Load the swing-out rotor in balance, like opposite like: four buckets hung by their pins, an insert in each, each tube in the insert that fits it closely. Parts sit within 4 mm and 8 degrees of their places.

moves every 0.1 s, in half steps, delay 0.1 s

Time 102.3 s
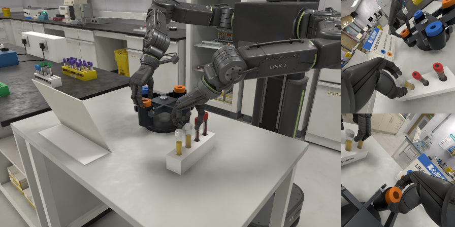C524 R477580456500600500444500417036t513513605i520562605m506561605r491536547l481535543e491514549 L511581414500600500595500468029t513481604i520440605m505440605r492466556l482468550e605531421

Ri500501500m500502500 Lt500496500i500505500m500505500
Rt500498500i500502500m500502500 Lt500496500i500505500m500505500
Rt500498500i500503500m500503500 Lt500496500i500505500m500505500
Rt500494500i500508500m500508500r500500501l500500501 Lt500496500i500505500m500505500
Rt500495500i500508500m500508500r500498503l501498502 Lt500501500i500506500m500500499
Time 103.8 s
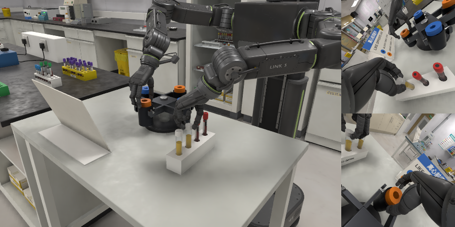C524 R477580456500600500444500417053t513506605i520572605m506572605r491534555l482533549e491514549 L511581414500600500595500468015t513476605i520448605m505447606r492466551l482467547e605531421

hold
hold
hold
hold
R502480501 L501478503
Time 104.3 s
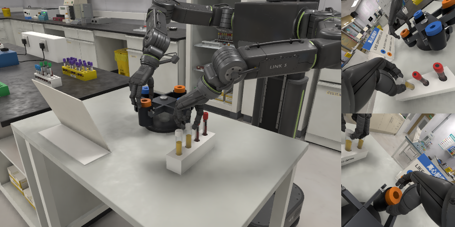C524 R477580456500600500444500417053t513506605i520572605m506572605r491534555l482533549e491514549 L511581414500600500595500468015t513476605i520448605m505447606r492466551l482467547e605531421

R503460507 L501452503
R503438533499498502500 L499416509
R505430567499494502500 L494388520e495444504
R505434603500492500500 L480384554e482434510
R505444634500490500500e489472633 L462394592t501495499m500504498l500499499e468438517
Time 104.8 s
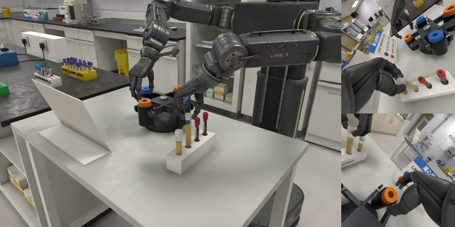C524 R477571462499600500445499417053t513506605i520572605m506572605r491534555l482533550e489509558 L511569415500600500595500468015t513476605i520448605m505447606r492466551l482467547e604523421

R506456651501488498500e494484653 L446420625e453450525
R506464661501486498500e504496664 L440440642e445458531
R510470663501484498500e515512666 L447454654e442460534
R510472663501484498500e528526668 L459462661e449460536
R510474663501484498500e541540666 L478466664499500502500
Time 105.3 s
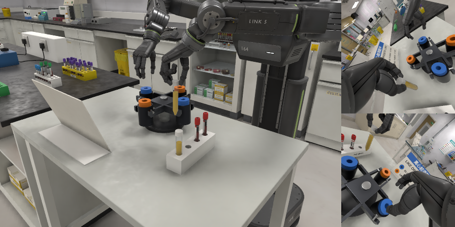C524 R478563491499600499452498412053t513506605i520572605m506572605r491534555l482533550e491509590 L500555440500600500595500468015t514476605i520448605m506448605r492466551l482466546e595514427

R510476663503486499500 L496466666
R511482654503486499500 L517468666
R510492640 L533470664
R508506610503492499500 L544478654
R507516578 L546486639e483456530
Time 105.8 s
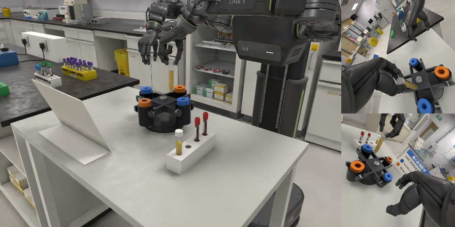C524 R479560521499600499460498408053t513506605i520572605m506572605r491534555l482533550e502521618 L501548472500600499595500468015t514476605i520448605m506448605r492466551l482466546e590504432

R505514544 L539502610e483468527
R505508522 L529514578e484482521
L519518545e488494511
R503500502
hold
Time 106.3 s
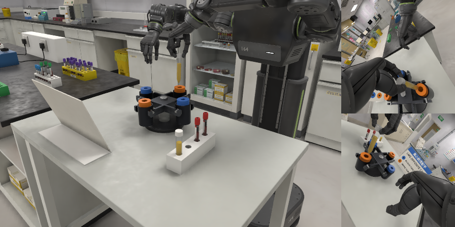C524 R480562529499600500461499408053t513506605i520572605m506572605r491534555l482533550e506524623 L507550491500600499595500468015t514476605i520448605m506448605r492466551l482466546e588499436

hold
hold
L503498499t499495499i500501500
hold
hold
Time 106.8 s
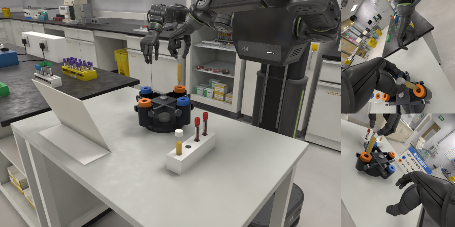C524 R480562529499600500461500408053t513506605i520572605m506572605r491534555l482533550e506524623 L507550491500600499595500468015t513476605i520448605m506448605r492466551l482466546e588499436

L504498498
R504498498
L504498498
hold
hold
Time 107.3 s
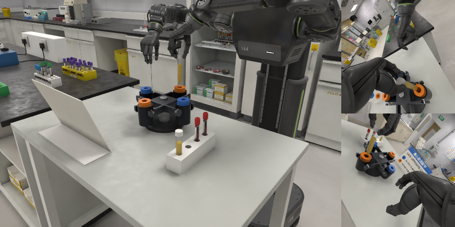C524 R480562529499600500461500408053t513506605i520572605m506572605r491534555l482533550e506524623 L507550491500600499595500468015t513476605i520448605m506448605r492466551l482466546e588500436

hold
hold
hold
hold
hold
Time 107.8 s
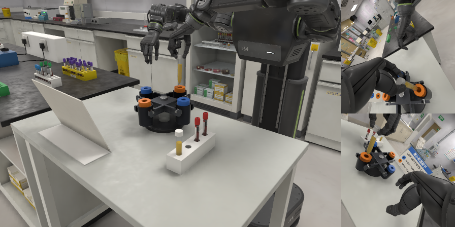C524 R480562528499600500461500408053t513506605i520572605m506572605r491534555l482533550e506524623 L507550491500600499595500468015t513476605i520448605m506448605r492466551l482466546e588500436

hold
hold
hold
L501506498499500497500
L499514497
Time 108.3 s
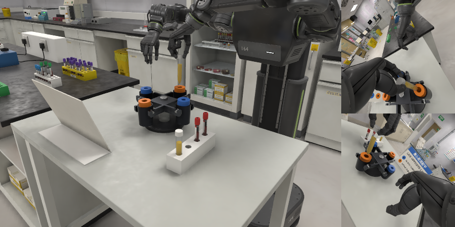C524 R480562528499600500461500408053t513506605i520572605m506572605r491534555l482533550e506524623 L507550491500600499595500468015t513476605i520448605m506448605r492466551l482466546e588500436

L501522498
L502526501
L503530499
L504536500501500498500
L503542499
